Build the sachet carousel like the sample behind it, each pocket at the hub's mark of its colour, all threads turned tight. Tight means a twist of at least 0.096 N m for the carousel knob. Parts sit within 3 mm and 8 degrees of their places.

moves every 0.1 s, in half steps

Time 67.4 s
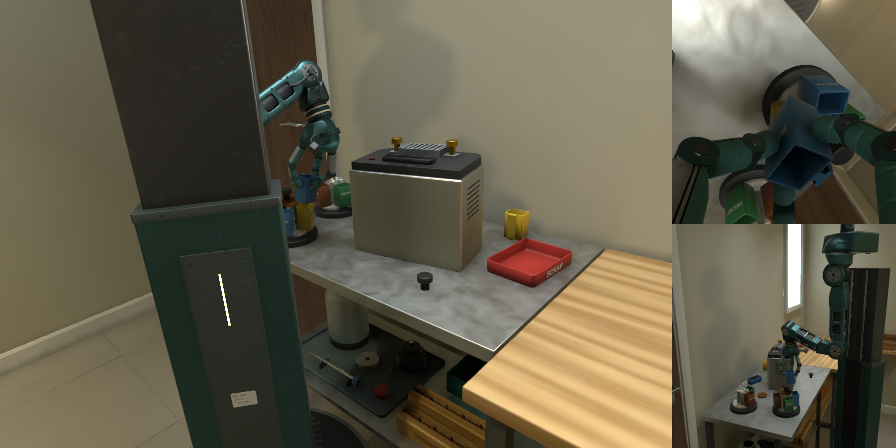C522 R482578521475595516422470555036t500487650i529517652m471517652e434537480

R531476607513462482500i483492494m516492494
R541480605512462484500i483492494m516492494
R551486600510462485500i483492494m516492494
R557492595508462485500i483492494m517493494
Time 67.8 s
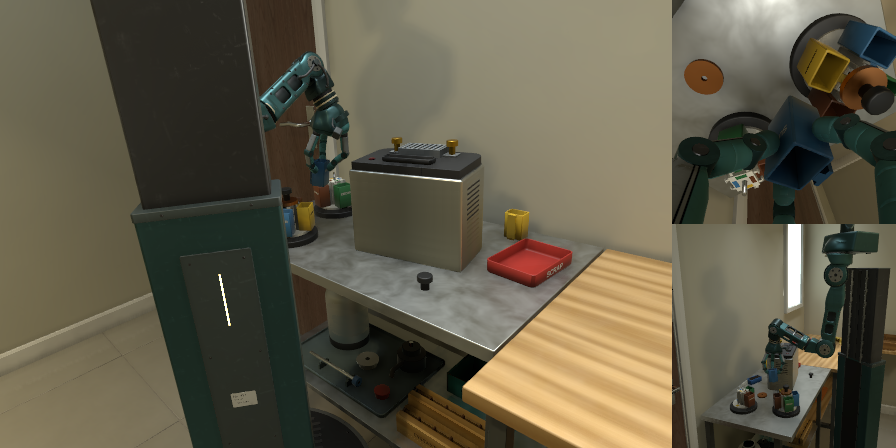C522 R491574543481597516407477528036t500487650i529517652m471517652e443537490

R563496592506464487500i483492494m517493494
R564500591505464488500i483492494m517493494
R563504592505462491500i483492494m517493494
R559506594505460491500i483492494m517493494
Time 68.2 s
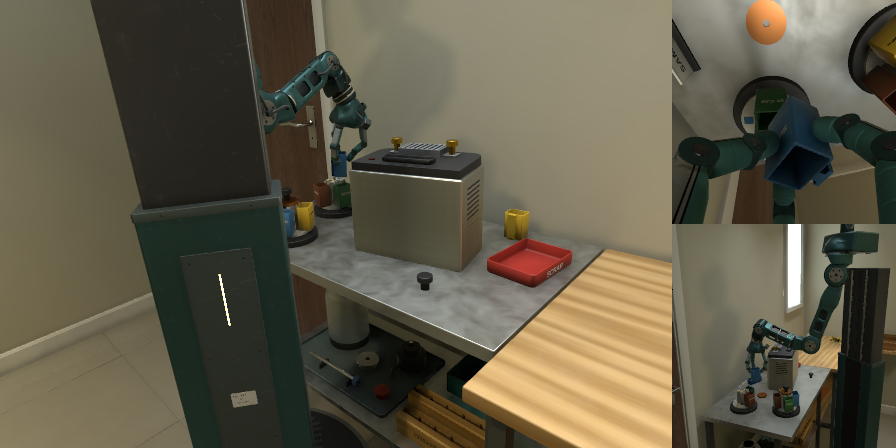C522 R504575563484598514401484500036t500487650i529517652m471517652e454533504

R549510599505458491500i483492494m517493494
R538516599504456493500i483492494m517493494
R517520584504456495500i483492494m517493494
R497522564504460498500i483492494m517493495
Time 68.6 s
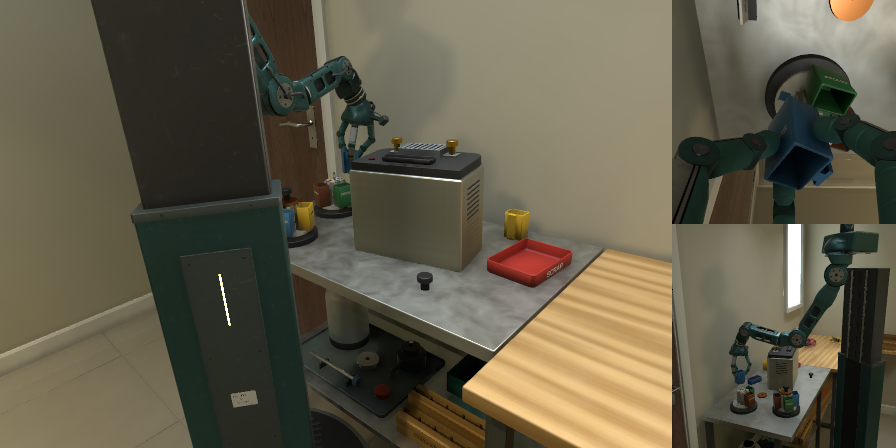C522 R510578582483598511406488468036t500487650i529517652m471517652e463526517

R486520541503472500500i483492494m517493495
R486514519503484500500i483492493m517493494
R492508506503492500500i483492494m517493494
Ri483492494m517493494
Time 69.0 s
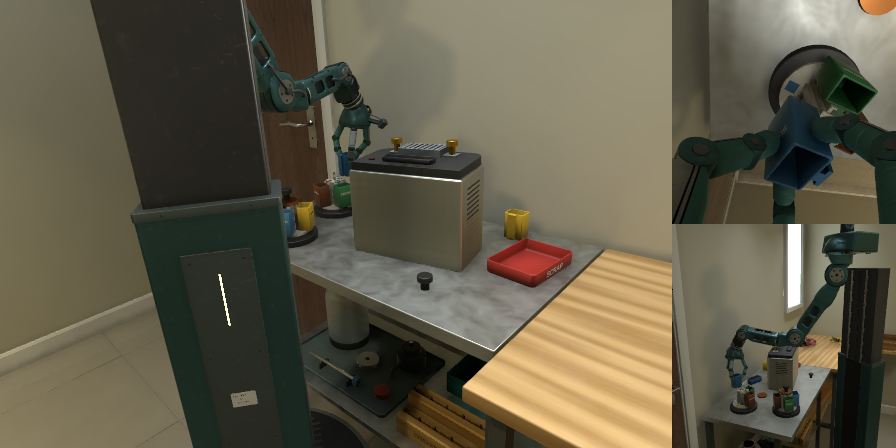C522 R508581586482598510411488457036t500487650i529517652m471517653e464525520

R500500500t500502499i483492494m517493494
Ri483492494m517493494
Ri483492494m517493494
R499502502499496502500i483492494m517493494
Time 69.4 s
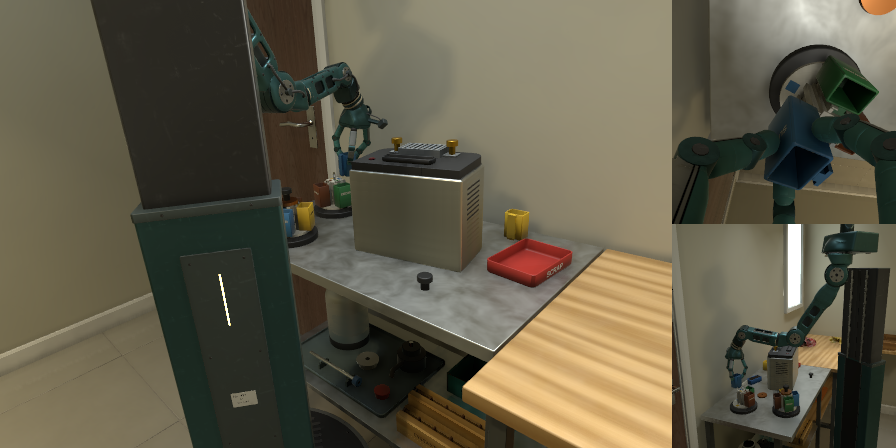C522 R508581586482598510411488457036t500487650i529517652m471517653e464525519

R497504503499490502500i483492494m517493494
R497506503i483492494m517493494
R500508500i483492494m517493494
R500508500i483493494m517493494
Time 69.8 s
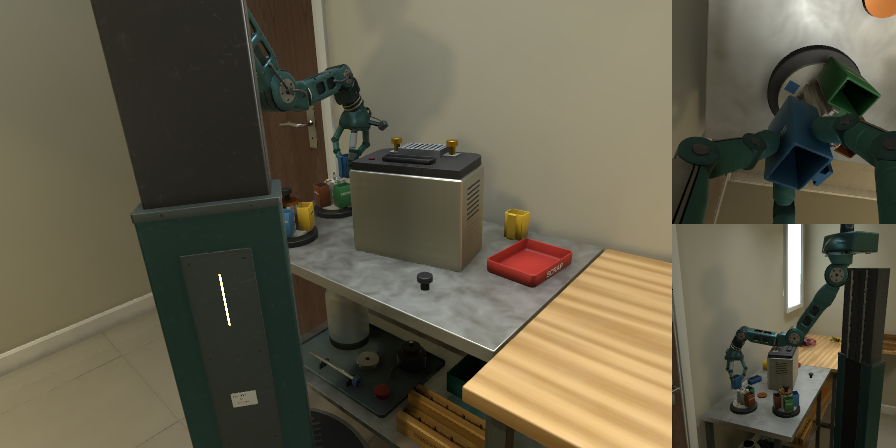C522 R508583587481598509413487453036t500487650i529517652m471517653e464524520

R500510500i483493494m517493494
R500510500i483493494m517493494
R500506500i483493494m517493494
R500502500i483493494m517493494
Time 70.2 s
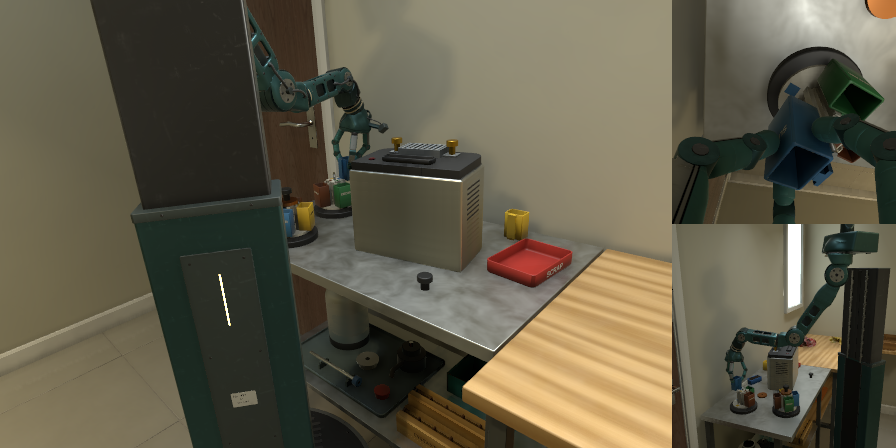C522 R508584587481598509413487453036t500487650i529517652m471517652e464524520

Ri483493494m517493494
Ri483493494m518493494
R500500500i483493494m518494494
R500502500i483493494m518494494
R500508500i483493494m518494494
R500516500i483493494m518494494
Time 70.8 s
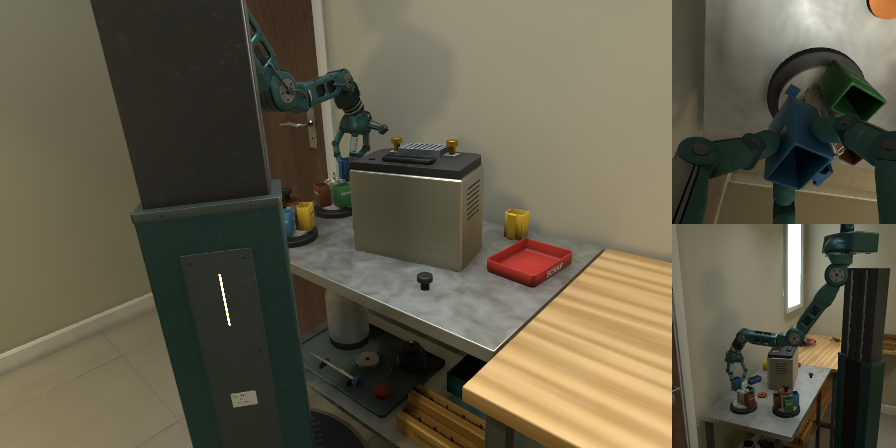C522 R508586587481598509413488453036t500487650i529517652m471517653e464524520

R500530500i483493494m518494494
R500540500i482493494m518494494
R500544500i482493494m518494494
R500544500i482493494m518494494
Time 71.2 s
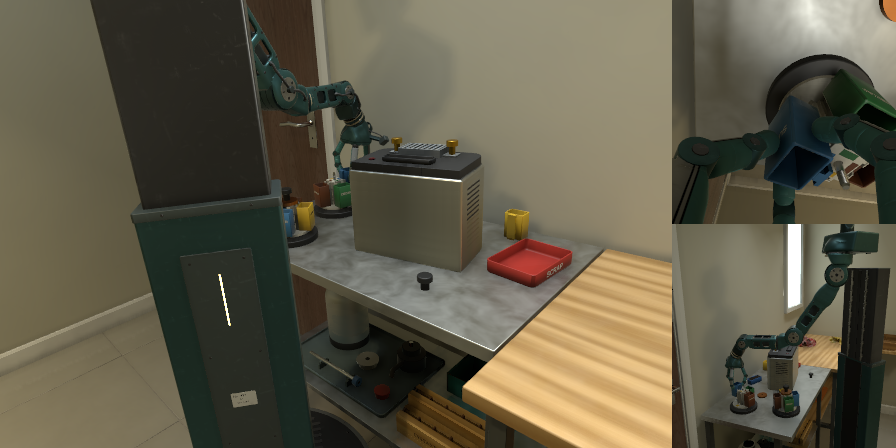C522 R508594587481598509413487453036t500487650i529517652m471517653e465523521

R500538500i482493494m518494494
R500530500i482493494m518494494
R500518500i482493494m518494494
R500510500i482493494m518494494
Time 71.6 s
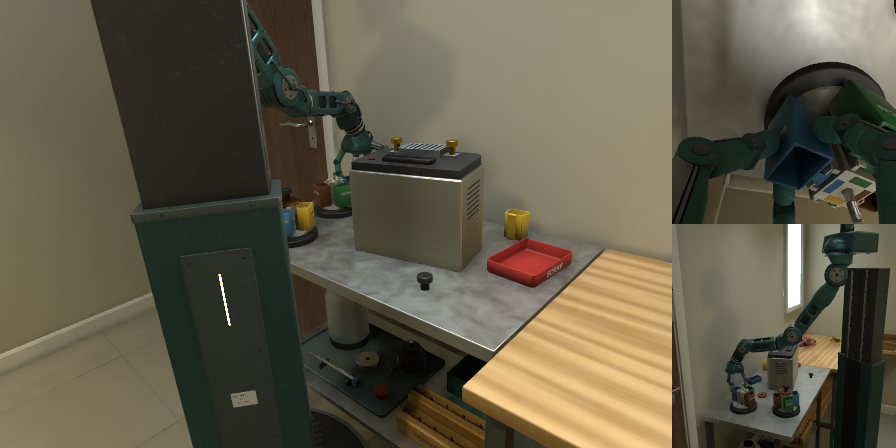C522 R508600587481598509413487453036t500487650i529517652m471517653e466522522

Ri482493494m518494494
Ri482493494m518494494
Ri482493494m518494494
Ri482493494m518494494
Rt500501500i487495496m514495496
Ri495498499m505498499
Rt500499500i501500500m499500500
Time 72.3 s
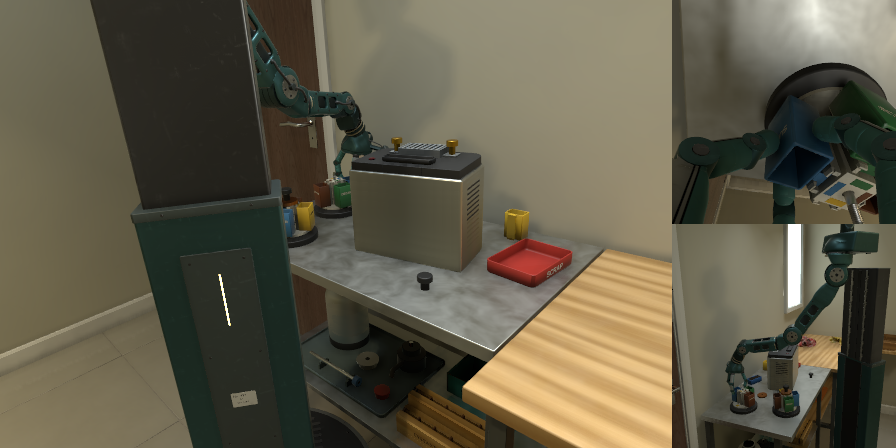C522 R508600587481598509412488453038t500487651i530517653m471517653e466522522

hold
Rt500498500i501501500m499501500
Rt500497500i502501500m498501500
Rt500492501i505503500m496503500
Rt500479501i509505499m491505499
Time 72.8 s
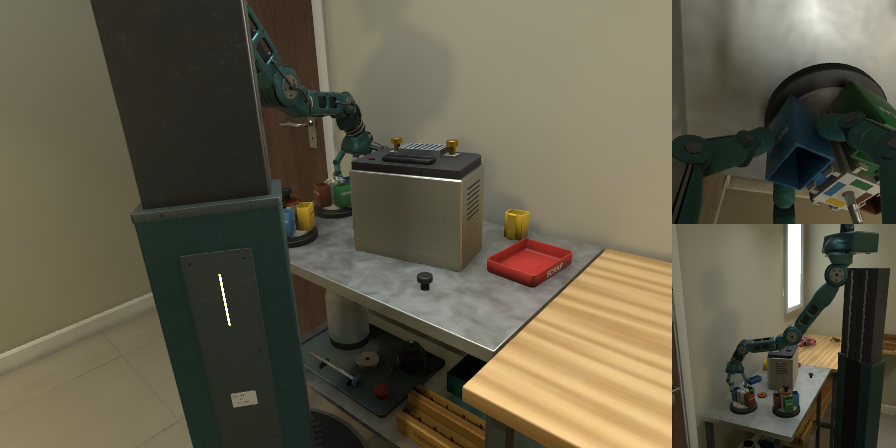C522 R508600587481598509412487453048t500480651i534520653m467519653e466522522

Rt500478502i509505500m491505500
Rt500484501m495503500
Rt500492500m499500500
Rt500497500i501500500m502499500
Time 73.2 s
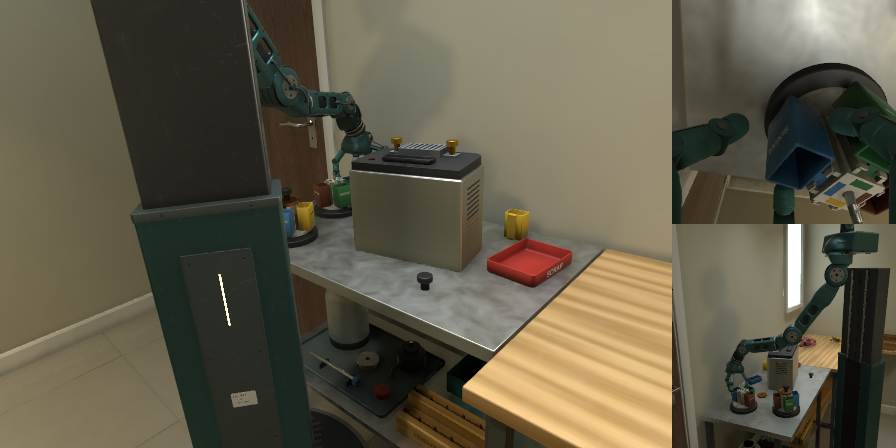C522 R508600587481598509412487453072t500460652i541524653m460523653e466522522

Ri499499500m504498500
Ri497498500m504498500
Ri496498500
Ri496498500
Ri497498500
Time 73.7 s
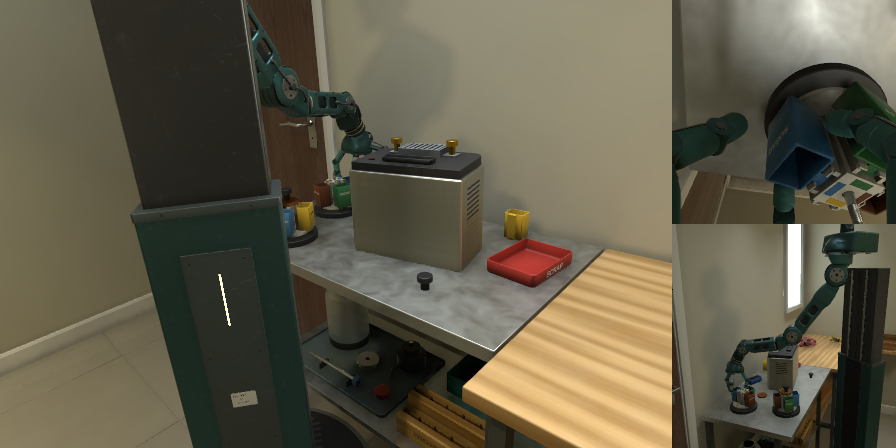C522 R508600587481598509412487453067t500459652i537522653m464521653e466522522

hold
R500492500
R500480500
R500466500
